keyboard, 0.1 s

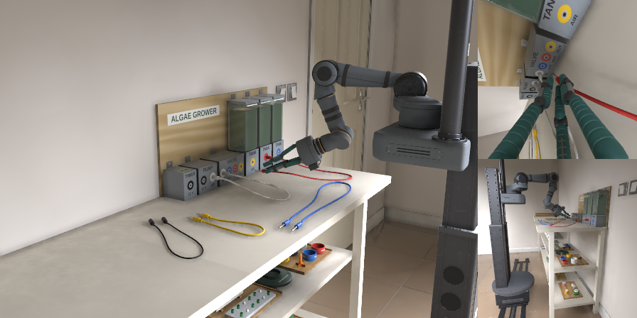R 109 488 1839, -87 44 21, 42 45 79, 16. Base. Camera 1414, 0 24 97, 100 1 0

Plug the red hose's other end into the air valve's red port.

> a11 e4 x16
